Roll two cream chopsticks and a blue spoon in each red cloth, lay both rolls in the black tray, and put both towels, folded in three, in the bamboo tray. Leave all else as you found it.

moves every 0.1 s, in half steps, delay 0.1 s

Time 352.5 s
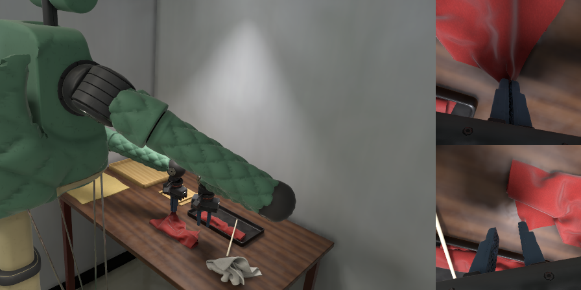C520 R506719591499600500402499519028e552623481 L470729632500600500417500555002e352648670

hold
hold
hold
hold
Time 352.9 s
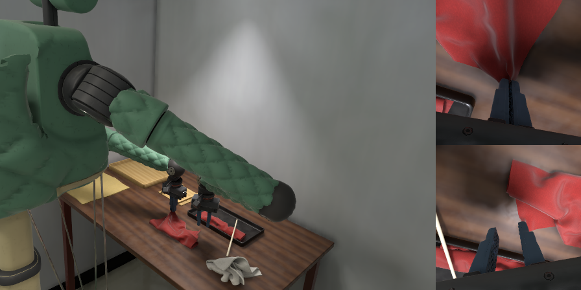C520 R506719591499600500402499519028e552623481 L469729632500600500416500555002e351648670

hold
hold
hold
hold
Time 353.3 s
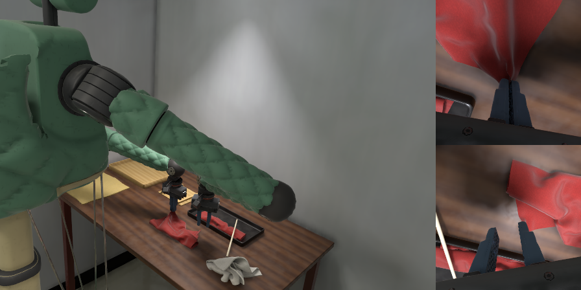C520 R506719591499600500402499519028e552623481 L469729632500600500416500555002e351648670

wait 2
R492500506500506500500
R487506513499512498500
R480510519499518498500 L498498501
R478514522502522499500
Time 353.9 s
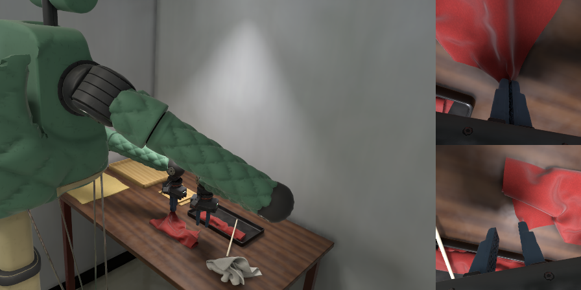C520 R504721593500600500403500525028e551624483 L469729632500600500416500555002e351648670

R479516521502524499500
R480520519500524500500
R485522514500524500500
R487520511500522500500e486520522
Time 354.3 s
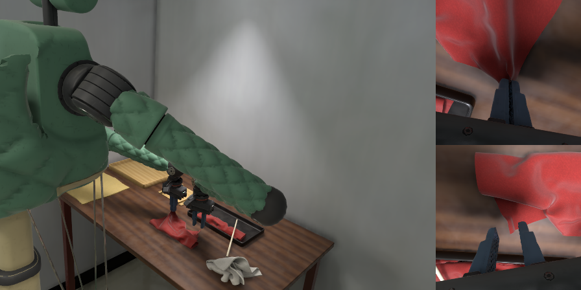C520 R501725598500600500410500543028e548630487 L469729632500600500416500555002e352648670

R488520508500520500500
R492522506502520499500
R493518504502516499500
R495510503500510500500
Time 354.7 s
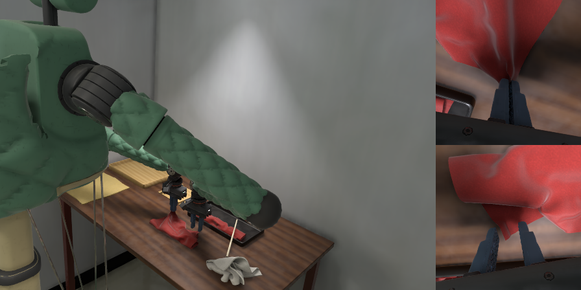C520 R499730600500600500417500556028e545635489 L469729632500600500416500555002e352648670

R496504502
R497500499500502500500
R497498499
hold
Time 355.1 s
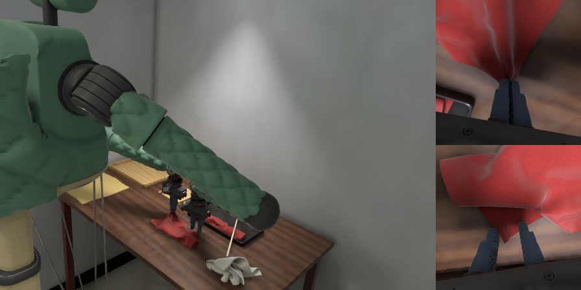C520 R499732600500600500419500559028e544636489 L469729632500600500416500555002e352648670

hold
hold
R497502499
R497506499
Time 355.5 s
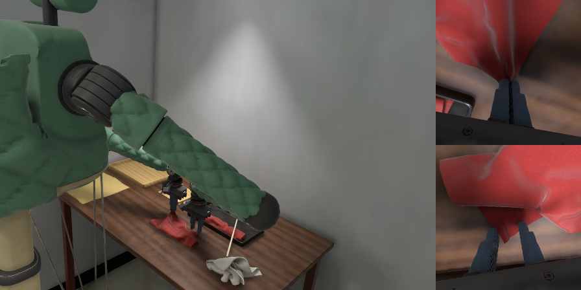C520 R499732600500600500419500559028e544636489 L469729632500600500416500555002e352648670

R498510501
R496512502
R496512502
R498510501
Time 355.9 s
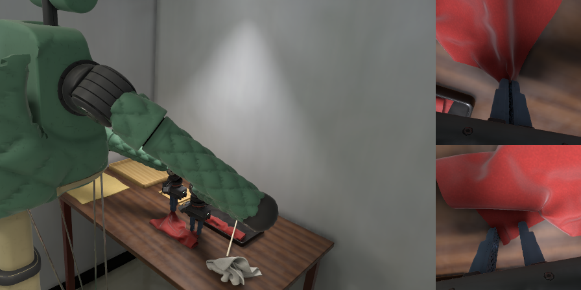C520 R498735600500600500419499559028e543637490 L469729632500600500416500555002e352648670

R500506500
R497504499
R497502499
hold
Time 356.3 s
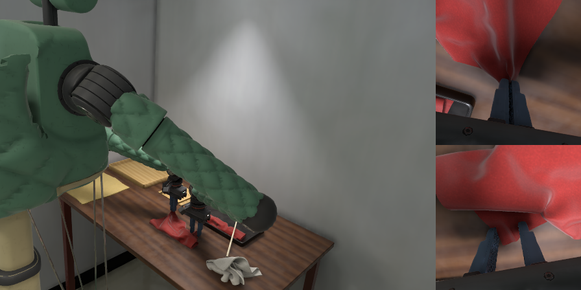C520 R499736601500600500419500559028e543638490 L469729632500600500416500555002e352648670

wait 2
R499500498500500500496
R499500498500500500493
R500500496
R500500496500500500495
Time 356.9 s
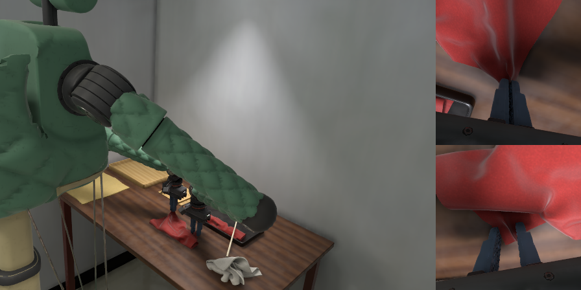C520 R499736600500600500419500559021e543638490 L469729632500600500416500555002e352648670

hold
R499500498500500500496
R500500496
R500500496500500500497
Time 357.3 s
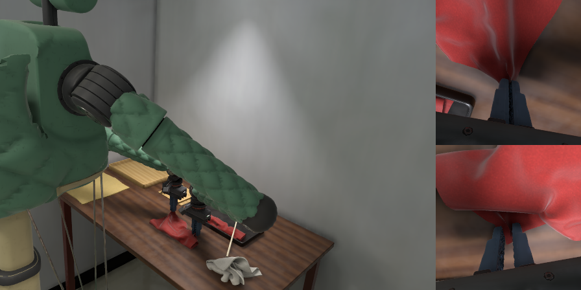C520 R499736600500600500419500559013e543638490 L469729632500600500416500555002e352648670

R500500496
R501500497499500498497
R503500496
R501500497500500500497
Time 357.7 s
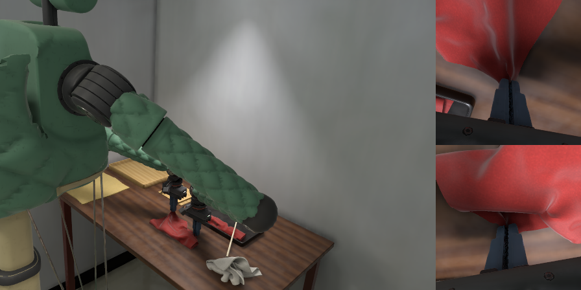C520 R499736600500600500419500559003e543638489 L469729632500600500416500555002e352648670

R500500496
R500500496
hold
hold
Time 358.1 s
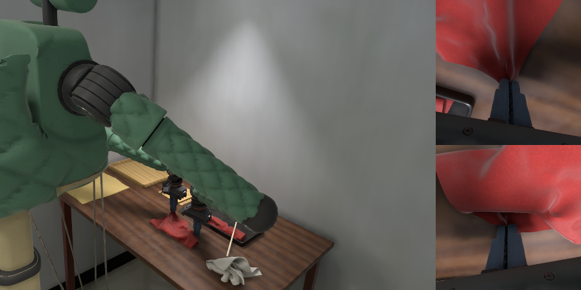C520 R500736599500600500419500559002e543638489 L469729632500600500416500555002e352648670

R499500498500500500504
R499498498
R504494498500504500500 L497496499
R506486499500506500500
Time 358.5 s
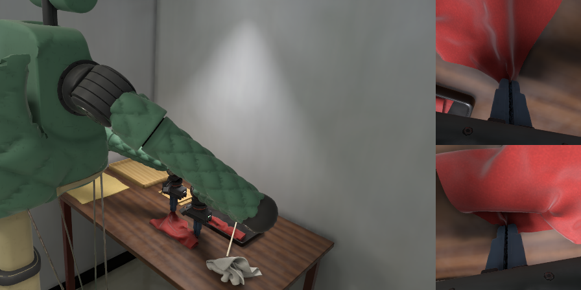C520 R500736599500600500419500559002e543638489 L469729632500600500416500555002e352648670

R509478500500508500500 L497494499
R513474500499512498500e507488505 L496492497
R515474499499512498500 L496490497
R513474498500512500500 L497492499
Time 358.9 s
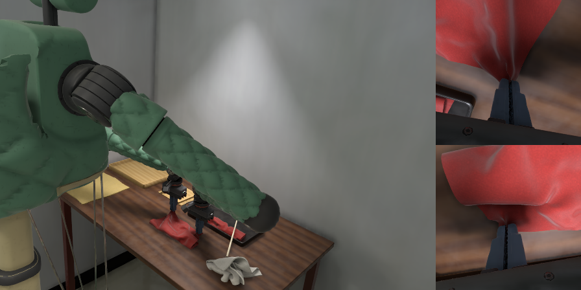C520 R503733599500600500423500564002e544636488 L469728632500600500416500555002e351648670

R512476496500512500500 L497492499
R513478496500512500500 L497490499
R511478495500512500500 L497490499
R509482496500510500500 L496490500
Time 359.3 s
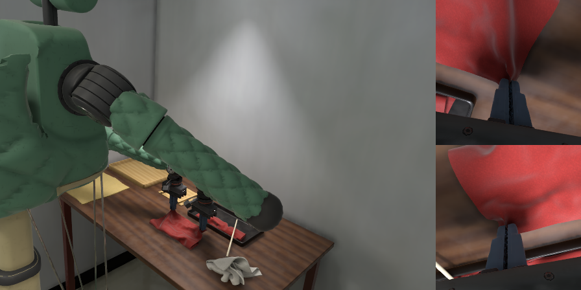C520 R506728598500600500430500571002e546634485 L469727632500600500416500555002e351647670

R507486496500508500500 L496492500
R504490496500506500500
L496496502
hold
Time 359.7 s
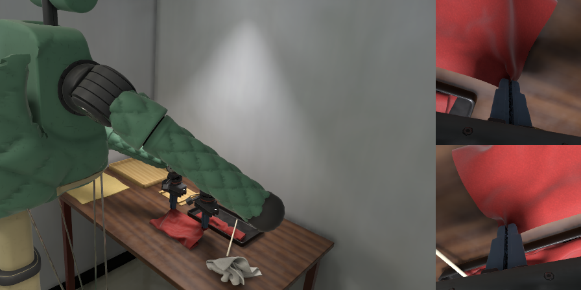C520 R508725598499600500434499575002e546633483 L469725632500600500416500555002e351647671

hold
hold
hold
hold
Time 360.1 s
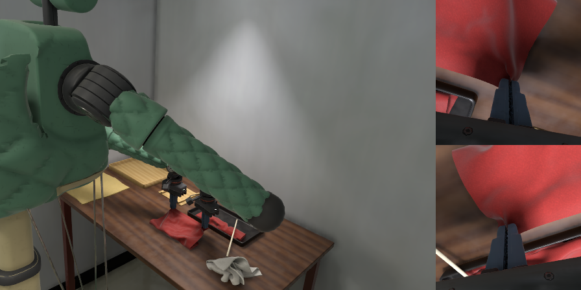C520 R508725598499600500435499576002e546633483 L469725632500600500416500555002e351647671

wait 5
R497484495500500496500 L492488497504500498500
R495472489504500494500 L488474493504500496500
R487460482507500492500 L482462486506500495500e492488511
R481456476507500492500 L478456482510500493500
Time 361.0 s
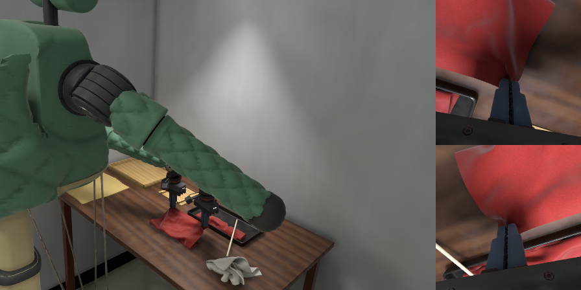C520 R507722597501600502435499576002e547632482 L468723631502600501416501555002e349646671

R480458474509500491500 L476458478512500492500
R480462472511500490500 L472464476512500492500
R475464468510500488500e505488475 L469466473513498491500
R472468465512500488500e504490476 L467470469513498491500
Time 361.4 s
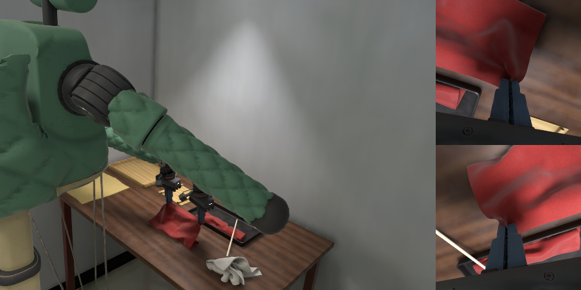C520 R503714592507599509434498576002e548629474 L464714626508599508417502555002e345645673

R469474464512500488500 L466474468513500491500
R470480461512500488500 L465480466515500490500
R470486461512500488500 L463486467514500488500e482504495
R467490460513500487500 L463488465514500488500
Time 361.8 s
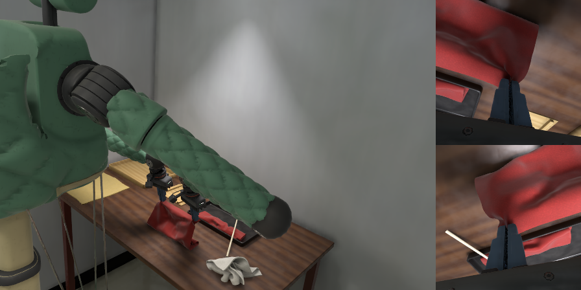C520 R497708585515597518434496575002e548628467 L458708619516597518417504555002e340646672

R466492459513500487500 L462492463514500488500
R467492460513502487500 L462494463515500490500
R466496459513502487500e489510472 L462498463515498490500e485514487
R469502460513500487500e486510476 L465502466514498488500
